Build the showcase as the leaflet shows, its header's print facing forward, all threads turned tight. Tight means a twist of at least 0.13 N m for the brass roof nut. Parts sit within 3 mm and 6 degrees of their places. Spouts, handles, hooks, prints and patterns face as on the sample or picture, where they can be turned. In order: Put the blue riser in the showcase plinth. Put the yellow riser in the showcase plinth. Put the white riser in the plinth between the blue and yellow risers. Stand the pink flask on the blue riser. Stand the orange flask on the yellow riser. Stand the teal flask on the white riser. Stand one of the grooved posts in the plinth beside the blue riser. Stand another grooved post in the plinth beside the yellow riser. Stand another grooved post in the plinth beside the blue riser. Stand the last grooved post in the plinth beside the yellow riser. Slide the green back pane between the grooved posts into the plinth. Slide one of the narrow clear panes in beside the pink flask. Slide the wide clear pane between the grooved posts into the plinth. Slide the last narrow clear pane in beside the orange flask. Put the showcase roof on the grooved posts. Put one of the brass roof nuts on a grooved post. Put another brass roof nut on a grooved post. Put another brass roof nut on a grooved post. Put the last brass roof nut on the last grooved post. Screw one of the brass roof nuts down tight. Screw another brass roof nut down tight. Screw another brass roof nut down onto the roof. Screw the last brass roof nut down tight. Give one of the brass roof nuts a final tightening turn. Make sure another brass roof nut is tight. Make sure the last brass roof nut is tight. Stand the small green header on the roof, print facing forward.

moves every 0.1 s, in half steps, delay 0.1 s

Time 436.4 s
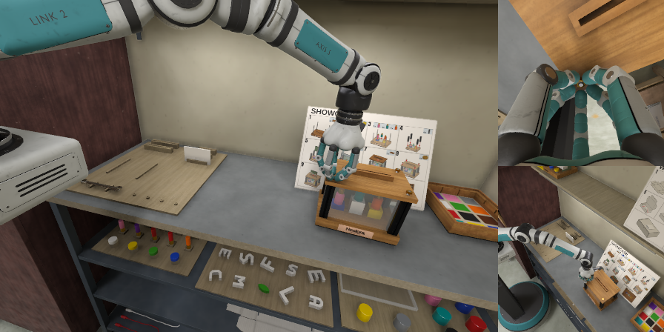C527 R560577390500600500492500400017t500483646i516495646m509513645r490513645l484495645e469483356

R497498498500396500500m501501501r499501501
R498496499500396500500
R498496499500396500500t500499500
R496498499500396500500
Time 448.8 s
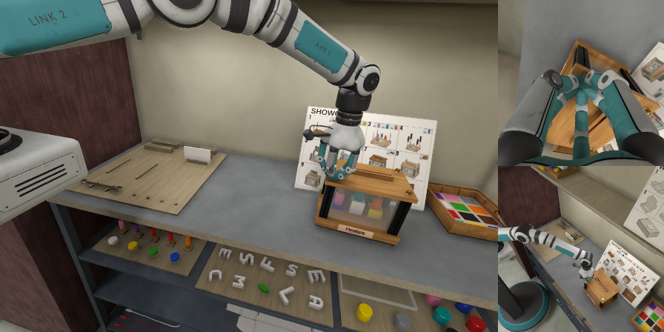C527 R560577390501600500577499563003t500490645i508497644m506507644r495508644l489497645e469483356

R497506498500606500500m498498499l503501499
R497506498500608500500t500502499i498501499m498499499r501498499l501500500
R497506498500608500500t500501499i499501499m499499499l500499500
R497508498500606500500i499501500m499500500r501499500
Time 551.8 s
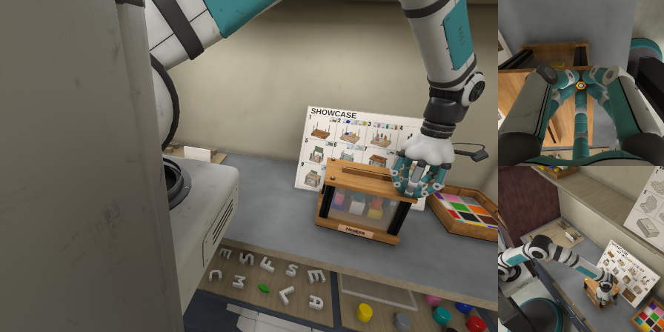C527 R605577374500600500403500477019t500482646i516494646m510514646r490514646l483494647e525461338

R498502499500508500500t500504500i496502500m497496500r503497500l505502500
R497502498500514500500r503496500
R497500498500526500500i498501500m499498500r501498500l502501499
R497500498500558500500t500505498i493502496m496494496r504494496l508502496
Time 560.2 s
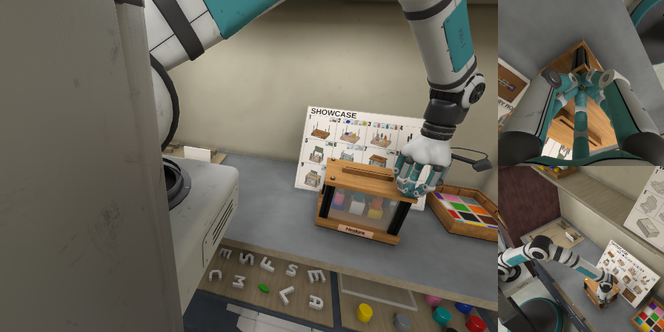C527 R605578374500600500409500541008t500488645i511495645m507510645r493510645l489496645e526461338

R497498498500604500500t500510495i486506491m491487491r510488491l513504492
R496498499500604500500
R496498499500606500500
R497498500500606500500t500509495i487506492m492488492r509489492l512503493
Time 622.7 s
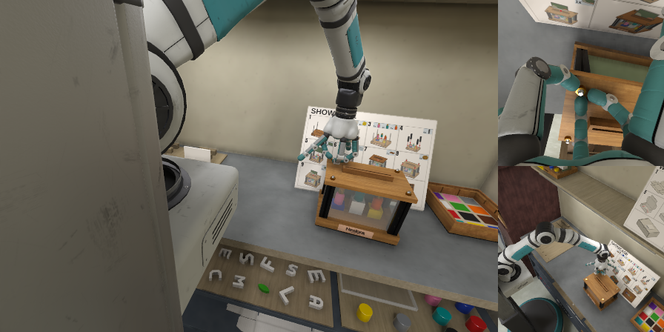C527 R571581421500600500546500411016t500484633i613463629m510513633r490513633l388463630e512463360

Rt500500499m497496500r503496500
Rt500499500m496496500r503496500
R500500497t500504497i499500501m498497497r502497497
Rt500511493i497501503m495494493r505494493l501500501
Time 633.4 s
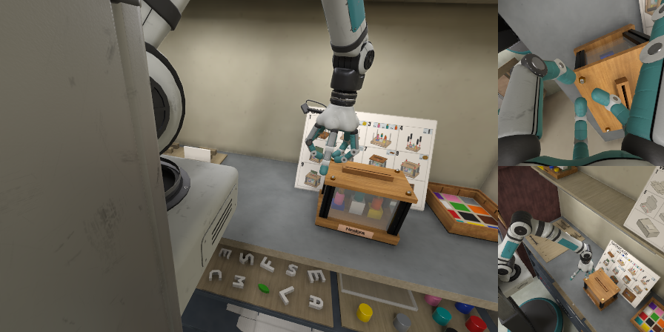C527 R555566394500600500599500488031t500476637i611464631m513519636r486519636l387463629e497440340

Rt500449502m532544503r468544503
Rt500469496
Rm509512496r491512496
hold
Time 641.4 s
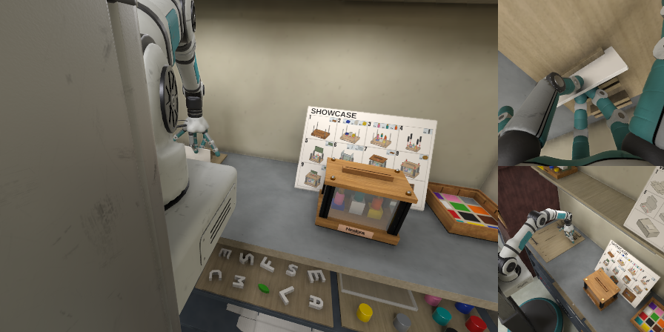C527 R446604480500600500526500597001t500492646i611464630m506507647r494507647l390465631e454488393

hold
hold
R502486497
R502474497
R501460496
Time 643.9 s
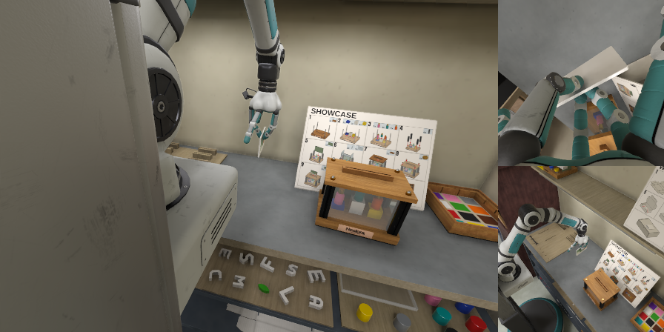C527 R515568441499600500597501476001t500492646i612464629m506507647r494507647l387464629e484448362

R579470451498552499500
R578472453500552500500
R579474451500552500500
R581474452498552499500
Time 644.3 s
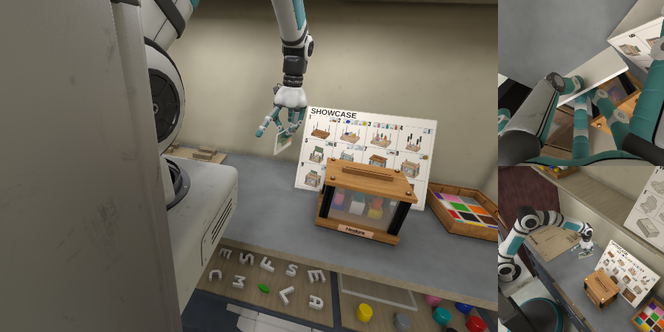C527 R532562431499600500580501440001t500493646i612464629m506507647r494507647l387464629e489445356

R579474451498552499500
R579476451500552500500
R581478449500552500500
R579480448498552499500
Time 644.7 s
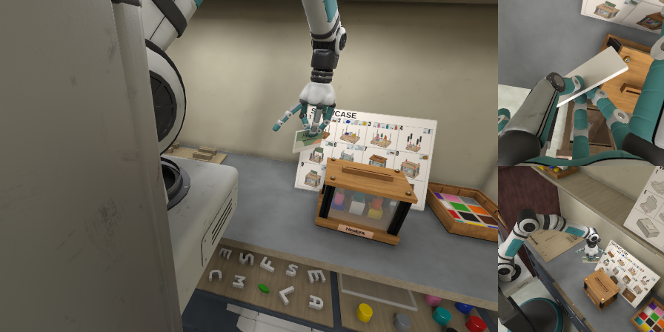C527 R548558422499600500554501416001t500493646i612464629m506507647r494507647l387464629e495444351

R579482448498552499500
R579482448498550499500
R579482448498550499500
R578486450501552498500
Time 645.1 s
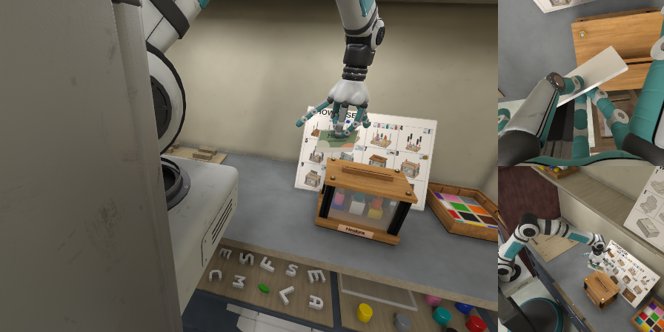C527 R568553410499600500513500401001t500493646i612464629m506507647r494507647l387464629e502446347

R577490452501552498500
R567500457498544499500
R553510464498534499500
R528518481500520500500
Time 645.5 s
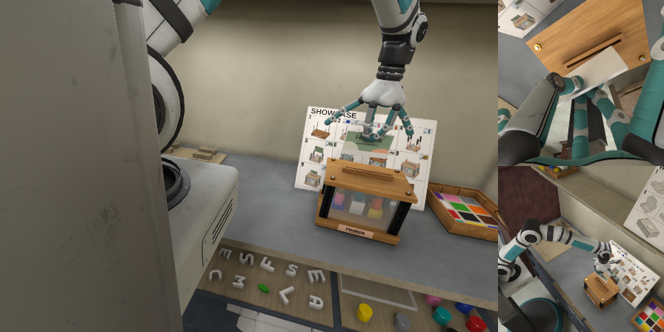C527 R583551401499600500479500402001t500493646i612464629m506507647r494507647l387464629e510449344

R506520492
hold
R496502499
hold
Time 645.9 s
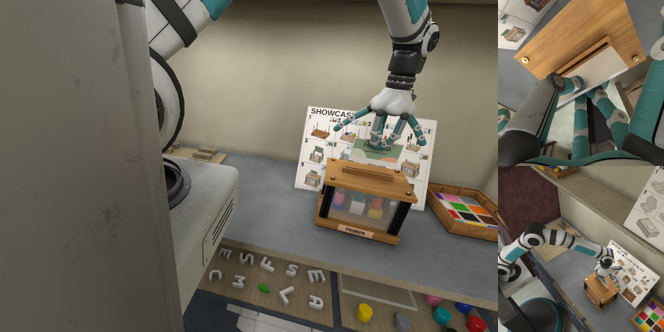C527 R589556397499600500467500406001t500493646i612464629m506507647r494507647l387464629e513451344

hold
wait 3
R496498499
hold
hold
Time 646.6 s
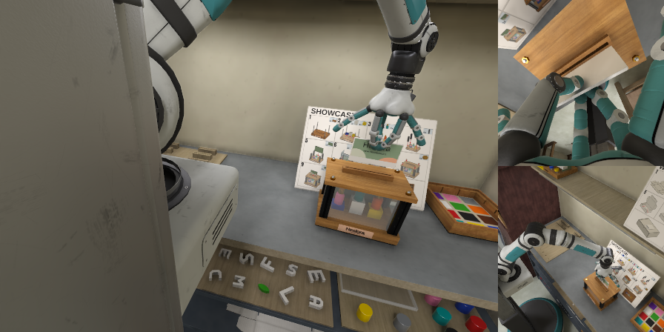C527 R588556397499600500467500406001t500493646i612464629m506507647r494507647l387464629e513451344

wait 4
R497506498500500503500
R497514498501500506500
R500518497501500506500
R501516498501500506500
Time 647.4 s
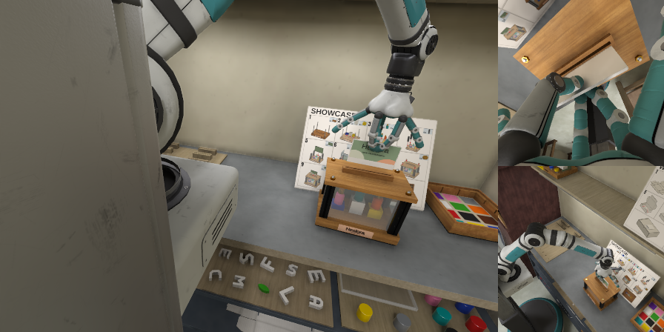C527 R588558397497600500467499406001t500493646i612464629m506507647r494507647l387464629e514452344

R498510499
R498506499
R498502499
hold
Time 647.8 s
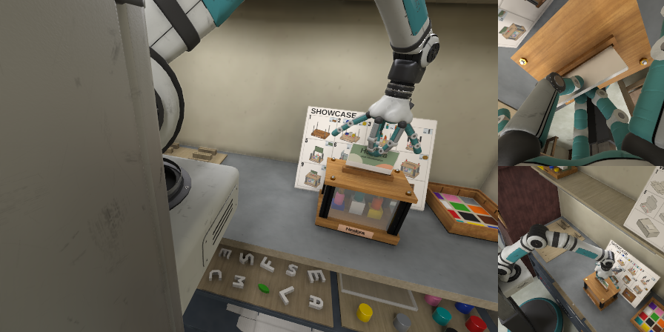C527 R588561398494600501467499406001t500493646i612464629m506507647r494507647l387464629e515454345

R498500499
hold
R498500499
R499498502
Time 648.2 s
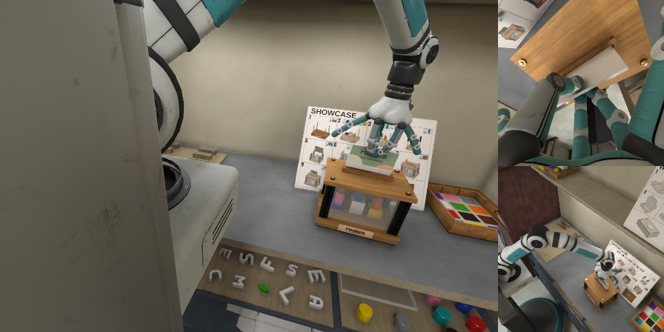C527 R588561398494600501467499406001t500493646i612464629m506507647r494507647l387464629e516455345

R499498502
R498500499
R501500496
R502500494
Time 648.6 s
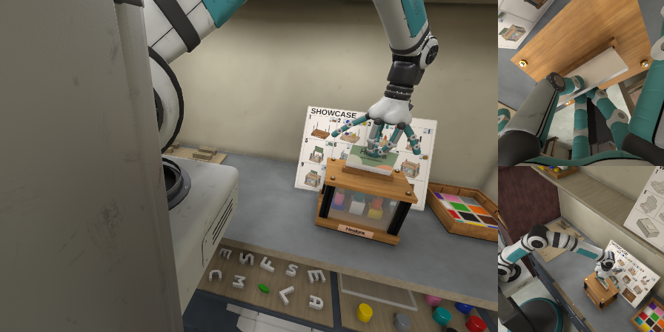C527 R588562398494600501467499406001t500492646i612464629m506507647r494507647l387464629e516455346

hold
R500498497
R498500499500500497500
R496502499498500496500
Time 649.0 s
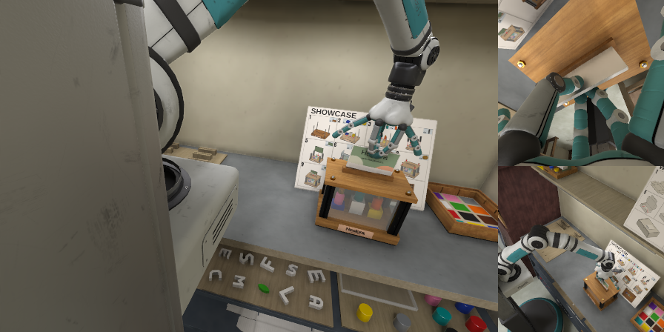C527 R589562398494600501467499406001t500493646i612464629m506507647r494507647l387464629e516455345

R493502500498500496500
R494504498499500494500
hold
hold
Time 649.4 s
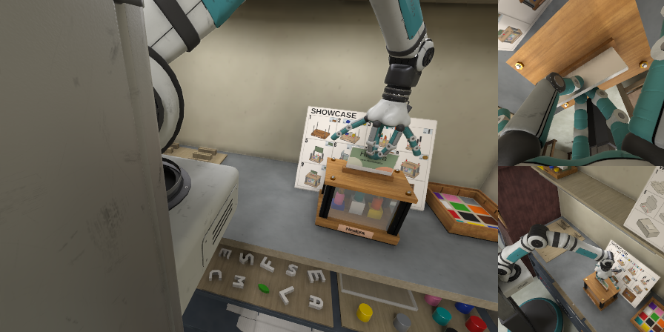C527 R588563398497600499467499406001t500493646i612464629m506507647r494507647l387464629e515455346

hold
R496502499
R496506499498500499500
R496508499
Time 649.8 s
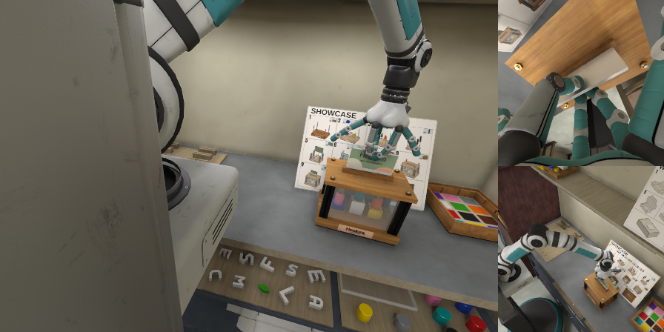C527 R588564398498600499467499406001t500493646i612464629m506507647r494507647l387464629e515454346

R497508500
hold
R497500498501500498500
hold
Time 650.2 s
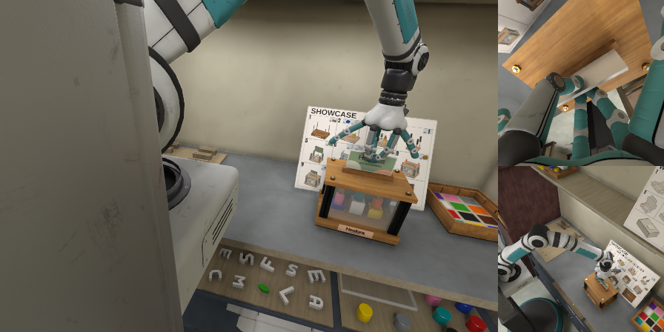C527 R588566398498600499467498406001t500493646i612464629m506507647r494507647l387464629e515455346

hold
Rt500518488m489485488r511485488l501500500
Rt500506496m497495496r503495496
Rt500499500m501500500r499500500l499500500
Rm501500500r499500500l499500499
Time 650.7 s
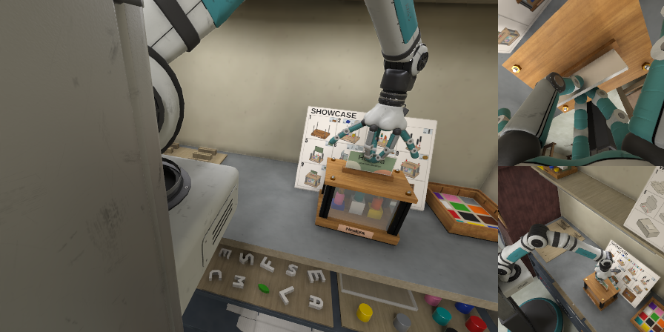C527 R588566398499600499467499406001t500492646i612464629m506507647r494507647l388464629e515455346

R498498499m501500500r499500500
Rt500500499m501500499r499500499
Rt500498499m502502499r498502499
Rt500494500m503505499r496505499
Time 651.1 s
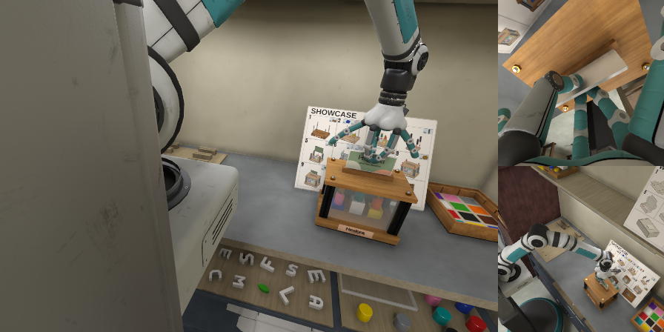C527 R588566398499600499467499406006t500490646i612464629m507509647r493509648l388464629e515455346

Rt500493500i501500500r497505499l500500501
Rt500496501m501503500r499503500
Rl500500501
Rl499499500
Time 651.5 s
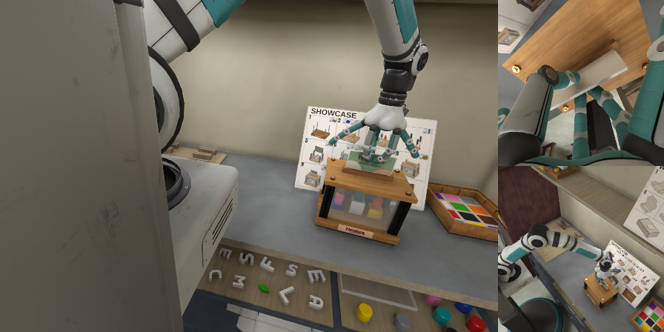C527 R588566398499600499467499406016t500484646i613463629m510513646r490513646l388464629e515455346

hold
hold
hold
hold
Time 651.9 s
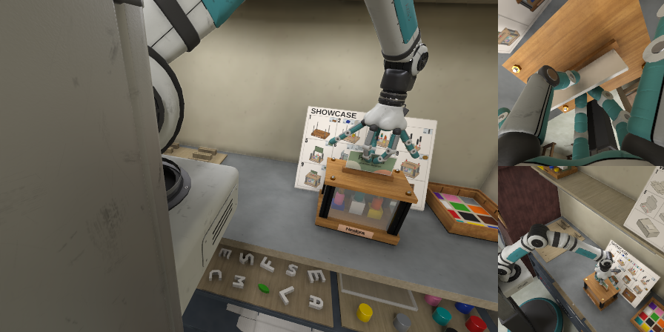C527 R588566398499600499467499406017t500484646i613464629m510513646r490513646l388464630e515455346

hold
hold
hold
hold
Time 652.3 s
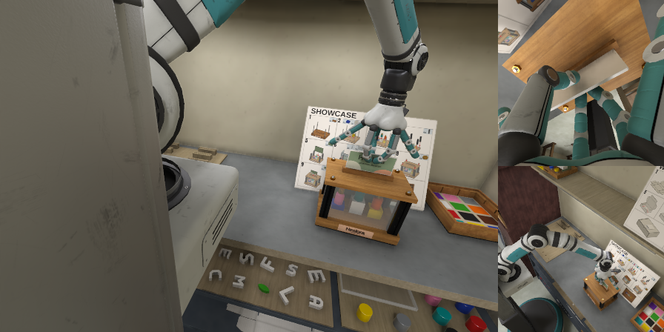C527 R588566398499600499467499406017t500484646i613464629m510513646r490513646l388464630e515455346

hold
hold
hold
R498484499t500498500m501502500r499502500
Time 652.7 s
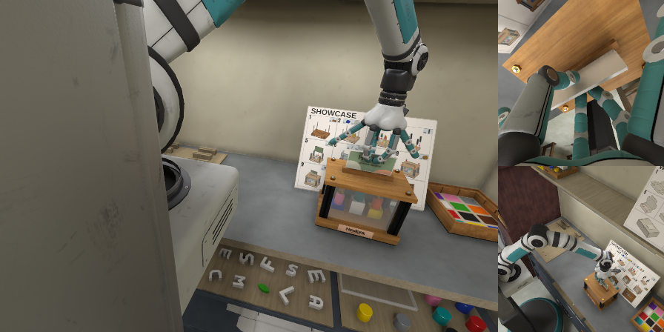C527 R588566398499600499467499406017t500484646i613464629m510513646r490513646l388464630e515455346

R495466497t500494500m503505500r497505500
R480446483t500491500m505507500r495507500
R457434467t500489500m506509500r493509500
R432438447t500489500m507509500r493509500
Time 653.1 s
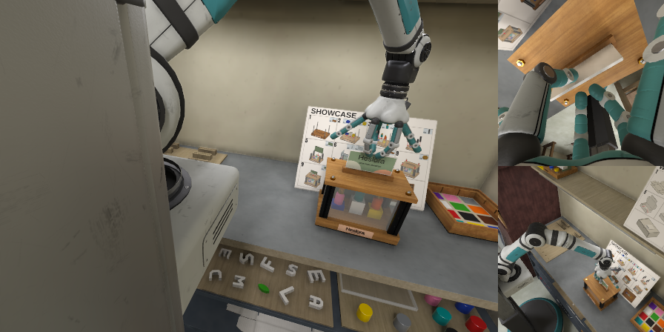C527 R586559397499600499467499406026t500479646i613464629m512517646r488517646l388464630e512451344

R415452434t500489500m507510500r493510500
R413460433t500489500m507510500r493510500
R424464441t500489500m507510500r493510500
R447474457t500492500
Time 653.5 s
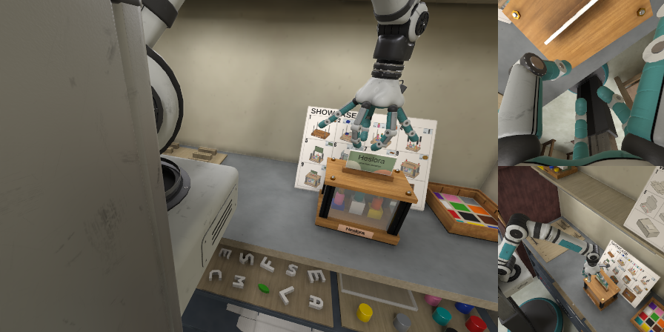C527 R570548384500600500467499406053t500465646i613464629m520528646r480528646l388464630e497437333

R467484474t500495500m504505500
R487492488
hold
hold
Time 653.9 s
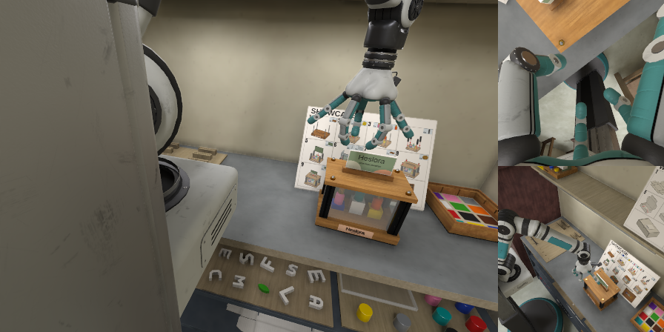C527 R562544378499600499467499406070t500457647i613464629m525535646r475535646l388464630e489432327

R498498499
hold
hold
hold
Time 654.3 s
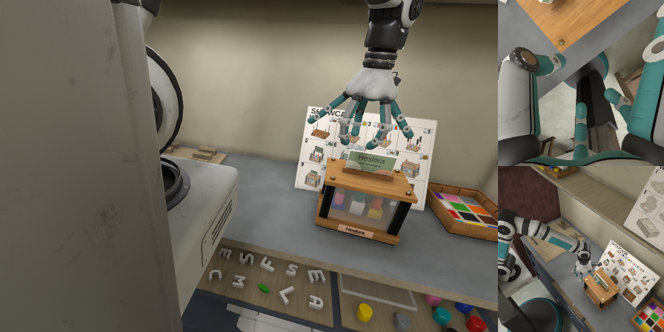C527 R562544378499600499467499406071t500456647i613464629m526536646r475535646l388464630e489432328

hold
hold
hold
hold
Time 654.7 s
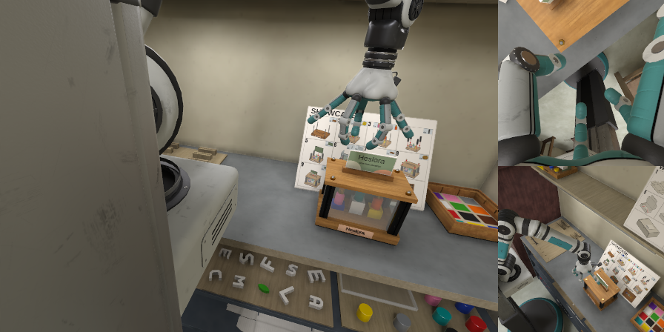C527 R562544378499600499467499406071t500456647i613464629m526536646r475535646l388464630e489432328

hold
hold
hold
hold
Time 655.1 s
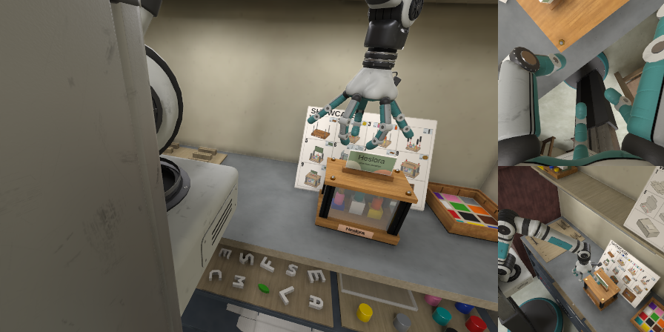C527 R562544378499600499467499406071t500456647i613464629m526536646r475535646l388464630e489432328

done
